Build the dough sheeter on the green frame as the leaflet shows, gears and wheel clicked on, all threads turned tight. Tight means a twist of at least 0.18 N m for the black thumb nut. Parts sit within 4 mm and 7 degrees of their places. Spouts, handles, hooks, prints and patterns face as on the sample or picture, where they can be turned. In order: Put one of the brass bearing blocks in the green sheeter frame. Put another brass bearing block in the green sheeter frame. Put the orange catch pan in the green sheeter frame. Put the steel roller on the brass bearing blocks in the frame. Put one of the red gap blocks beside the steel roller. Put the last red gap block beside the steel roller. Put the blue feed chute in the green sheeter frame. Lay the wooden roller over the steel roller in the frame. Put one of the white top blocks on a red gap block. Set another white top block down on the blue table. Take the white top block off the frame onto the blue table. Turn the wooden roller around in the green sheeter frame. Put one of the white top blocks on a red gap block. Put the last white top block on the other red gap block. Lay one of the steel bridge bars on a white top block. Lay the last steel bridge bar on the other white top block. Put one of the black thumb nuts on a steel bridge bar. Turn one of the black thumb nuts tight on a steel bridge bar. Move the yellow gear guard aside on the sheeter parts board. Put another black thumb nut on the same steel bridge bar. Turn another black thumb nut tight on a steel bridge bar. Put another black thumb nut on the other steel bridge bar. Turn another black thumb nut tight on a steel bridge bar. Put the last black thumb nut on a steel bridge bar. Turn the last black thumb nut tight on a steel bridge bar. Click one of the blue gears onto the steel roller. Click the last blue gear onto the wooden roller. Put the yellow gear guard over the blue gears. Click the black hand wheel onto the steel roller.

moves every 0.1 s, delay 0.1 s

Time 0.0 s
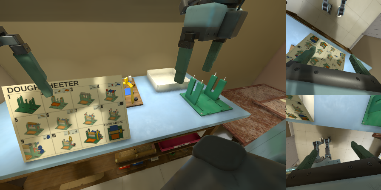C536 R533526309500600501582500557110e606487290 L445527279500600500417500444110e402496219

hold
R500498500 L500498500e499502503
R500493500e500492497 L501493500e496506508
R500486499e500485496 L501486499e496504512
R501480499e501480495 L500480499e497499511
R501475499501500500500e500477494 L500475499501500501500e500494510
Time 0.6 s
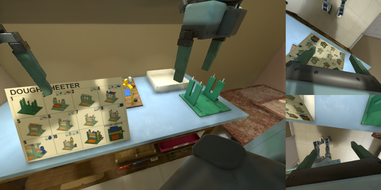C536 R533525310499600501582500557110e606488290 L444526280500600500417501444110e400501223

R501474499e500476494 L501474500e502491508
R500477499e500477495 L501477500e503488506
R500480500500500501500e500478496 L500479500e502486502
R500480500e501478496 L500479499e503483500
R501478500e500476495 L501478499e503480498
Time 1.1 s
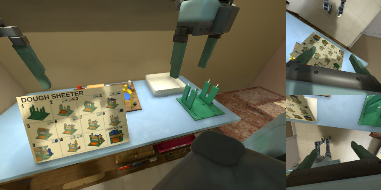C536 R530524313498600502582500557110e603486290 L442524283500600501417500444110e399507230

R501480499e500476496 L501480499e503480497
R500479499e500475495 L500479500e504479496
R500479500501500500500e500475495 L500479500501500500500e504479496
R500480500e500475495 L500481500e504480495
R500481500e500475495 L500482499e505480495
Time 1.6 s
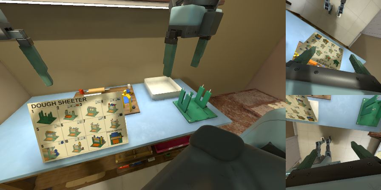C536 R527526318498600503582500557110e600487293 L439526288499600502417501444110e398510234

R500482500e499475495 L500482500e506480495
R500482501e499475495 L500482501e508481495
R499486502499500500500e498475496 L499486502499500500500e508483495
R498493502499500499500e496479498 L498494502e507487494
R498500503499500499500e496489502 L498502503499500499500
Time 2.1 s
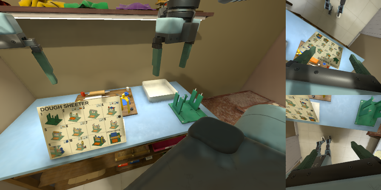C536 R521530327499600502582500557110e593487299 L433530297499600501417500444110e395513240

hold
R500501501 L499501501
L500497499500500500500
hold
R500498499500500500500
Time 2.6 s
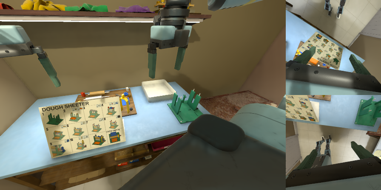C536 R519533329500600501582500557110e591486301 L431533299501600500417501444110e395513240

L496499494e496496493
L490501486e489494482
L482503473e482489467
L475504462e478485452
L471506456e478487445
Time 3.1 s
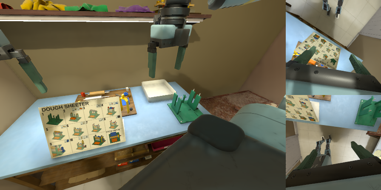C536 R519532329500600501582500557110e591486301 L425534291500600500417500444110e390511232

L470506455e481490443
L469507455e481500446
L469508455e481513451
L470510456e482519454
L471515456e485522455
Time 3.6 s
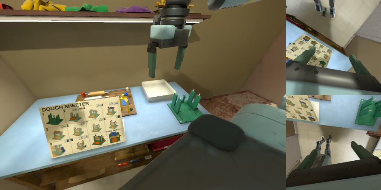C536 R519532329500600501582500557110e591486301 L408539266501600501417501444110e379509203

L473519458e488524455
L475525460e491526456
L478531463
L480536467
L483542471
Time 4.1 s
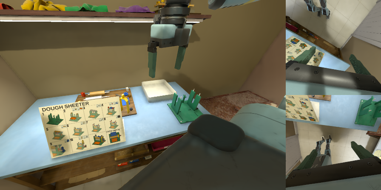C536 R519532329499600501582500557110e591486301 L395553244500600501417501444110e373524178

L486545474
L490548479
L493550482
L495552484
L495552485
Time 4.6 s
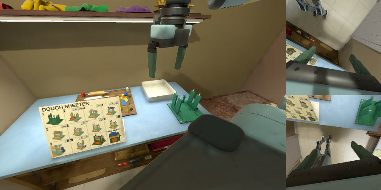C536 R519532329500600501582500557110e591486301 L388579232500600500417500444110e374541160

L495552486
L496552486
L497552485
L499552485
L501552485
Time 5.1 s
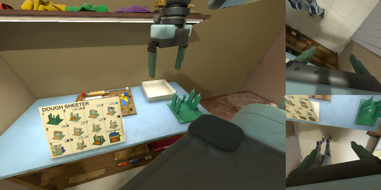C536 R519532329500600501582500557110e591486301 L386608224500600500417500444110e379550148

L504552485
L506552485
L508551485
L510551485
L512550485
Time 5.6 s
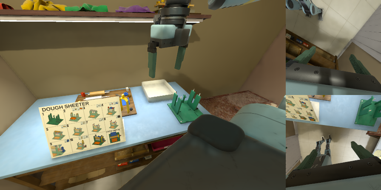C536 R519532329500600501582500557110e591486301 L389637216500600500418500443110e381553144

L515549485
L517549485
L518549485500501500500
L519548485e492520521
L520548485
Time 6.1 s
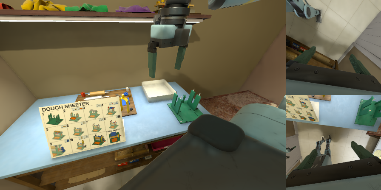C536 R519532329500600501582500557110e591486301 L398665208500600500417500444110e377558153

L521548485
L520547486
L520548485e504536517
L520548485e509539512
L520547485
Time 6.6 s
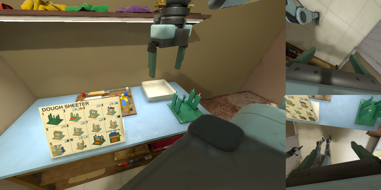C536 R519532329500600501582500557110e591486301 L409692200501600500417501444110e376574164

L516538488
L512529492e513525498
L511524494e519524484
L511524492e525525476
L510524492e530525473
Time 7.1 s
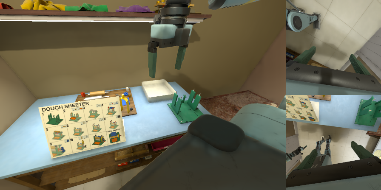C536 R519532329500600501582500557110e591486301 L418711194501600500417501444110e383591165

L511526492e534525473
L511526492e538525474
L512526492e543525475
L511526492e548524476
L511526493e555524480
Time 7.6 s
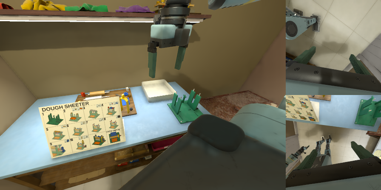C536 R519532329500600501582500557110e591486301 L424725190501600500417501444110e403605151

L511527493e562524484
L510525494e568523491
L509523491e561519498
L507520493e542514506
L508521493500501500500e526512511
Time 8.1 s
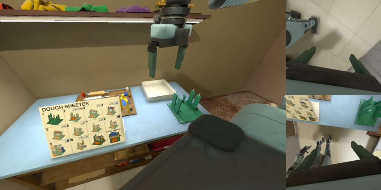C536 R519532329500600501582500557110e591486301 L429739185501600500418501443110e435618145

L507521495e519512515
L511528493e522515523
L515535492e519518533
L515531492e506515532
L508521494e495510525
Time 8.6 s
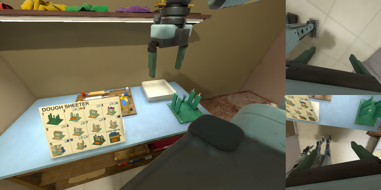C536 R519532329500600501582500557110e591486301 L436754181501600500417501444110e447626156

L503511496e494505516
L501504498e498502506
Le500500501
hold
hold
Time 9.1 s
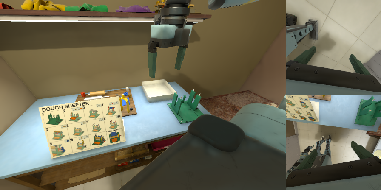C536 R519532329500600501582500557110e591486301 L437759180501600500417501444110e446629164

R500500500
R502499500500502501500
R505498501500504502500
R507497502500506502500
R510496503500509503500e512507499
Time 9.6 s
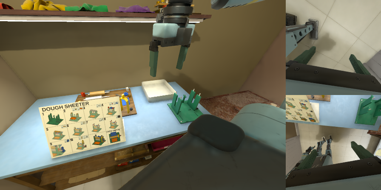C536 R521532329498600501585501553110e593486301 L437759180501600500417501444110e446629164

R512495503500511504500e517511499
R514495503500513505500e519512498
R516495504499515506500e521514498
R518495504498517507500e523517497
R519496504498518508500e525521498
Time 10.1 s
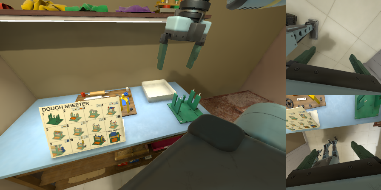C536 R528529331488599502594511531110e602492300 L437759180501600500417501444110e446629164

R519497503497520509500e525525499
R519497503496521510500e525527500 L500500501
R519500503494521510500e523531502
R518500503493521510500e522534503
R516504503491522510500e519538506
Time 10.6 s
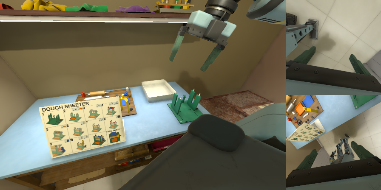C536 R539528333471596501595529492110e616506299 L437759180501600500417501444110e446629164

R513504502491522511500e517540508
R510507503489520510500e513542511
R506509505488518510500
R502513507488515509500
R498513508489511508500
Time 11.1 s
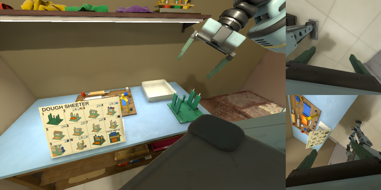C536 R545531335451587497577541451110e623529305 L437759180501600500417501444110e446629164

R493516510490507506500e492535521
R489519512491502503500e489529520
R485521513494498501500e484524522
R481522513496496500500e480520523
R478522512497494499500e478518523
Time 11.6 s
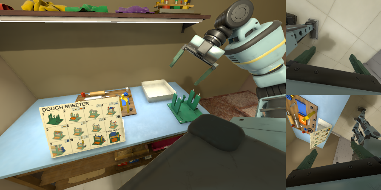C536 R539542342445582487570538440110e618548317 L437759180501600500417501444110e445629165

R476519510499492498500e477513522
R474519508501491496500e475508522
R473518506501491495500e474505521
R473515505502491495500e473501520
R472513503503490494500e473497518
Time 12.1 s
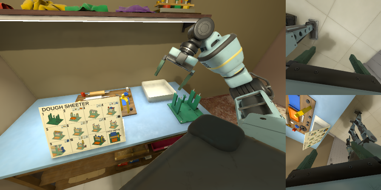C536 R526552346453585478581532451110e605554329 L437759180501600500417501444110e446629164

R473513502504490493500e472495517
R474510501505491493500e473492515
R475510501506492492500e474490514
R477507501506492492500e475487512
R480506500506493492500e476486510
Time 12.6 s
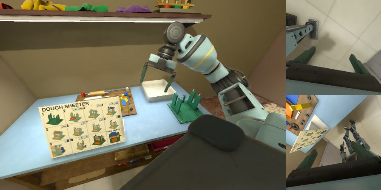C536 R511558347470593478592523469110e590551338 L437759179501600500417501444110e446629163

R482504500507493492500e477486508
R484504501507493492500e479485506
R486503501507495493500e482483504
R488503501507495493500e483485503
R490501502507496493500e484487503
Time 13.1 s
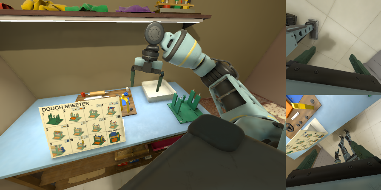C536 R502560348486598488598511482110e577543342 L437759180501600500417501444110e446629164

R492500502506497494500e486487502
R494501502505497495500e489489501
R495499502505497496500e491489500
R496500501504498496500e492491500
R497500501503499497500e494494500
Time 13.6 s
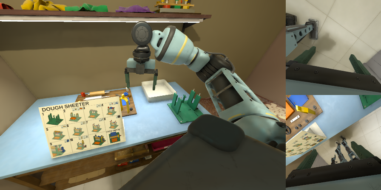C536 R498560349498600498599502489110e569535343 L437759180501600500417501444110e446629164

R498499501502499498500
hold
hold
hold
B503501504
B511502514
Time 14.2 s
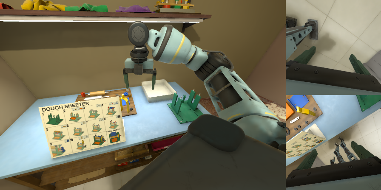C536 R497560349500600500600500490110e568534343 L437759180501600500417501444110e446629164

B522504526
B533506538
B542508549
B549510559
B554512566
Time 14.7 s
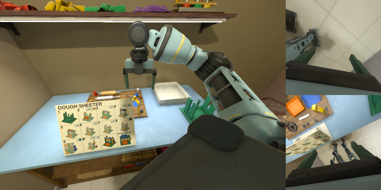C536 R497560349500600500600500490110e568535343 L437759180501600500417501444110e445629164

B559514571
B562515574
B563515575
B562515575
B559514572
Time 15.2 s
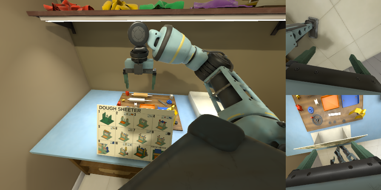C536 R497560349500600500600500490110e568534343 L437759179501600500417501444110e446629163

B554512566
B548511559
B541509550
B533507540
B524504529
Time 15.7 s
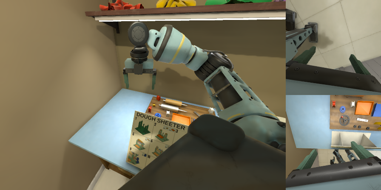C536 R497560349500600500600500490110e569534342 L437759179501600500417501444110e446629163

B514502516
hold
hold
hold
hold
